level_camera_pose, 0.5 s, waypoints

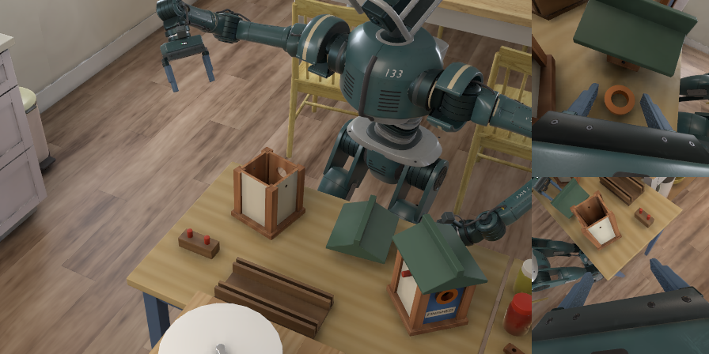R -187 989 1586, 30 81 -51, -86 0 -51, 100. L 412 1280 1240, -80 57 17, 20 0 98, 75. Base. Camera 1304, 1 64 77, 100 -1 0
R453747646530581449414500449100 L603820560420557517520500598075 B500500500

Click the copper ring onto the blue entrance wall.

R453747647 L603820560420557517520500598034
